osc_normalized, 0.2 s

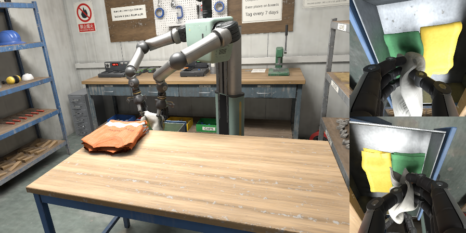R 475 -250 840, -12 15 -98, -64 -77 -4, 4, tips 0 -7 143, 23 5 144, 0 14 148, -23 9 146. L 391 -127 818, 6 -13 -99, 86 50 -2, 9, tips 0 10 143, 23 -11 145, 0 -16 146, -23 -11 145. Base. Camera 1150 1486 1449, -45 -83 -33, -87 50 -8

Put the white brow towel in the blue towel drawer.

[0.007, -0.017, -0.052, -0.008, 0.006, -0.071, 1.00, 0.000, 0.000, 0.000, 0.000, 0.000, 0.000, 0.000, 0.000, 0.000, 0.000, 0.000, 0.000, -0.055, -0.013, -0.001, 0.050, 0.034, 0.098, 1.00, 0.000, 0.000, 0.000, 0.000, 0.000, 0.000, 0.000, 0.000, 0.000, 0.000, 0.000, 0.000, 0.000, 0.000, 0.000]
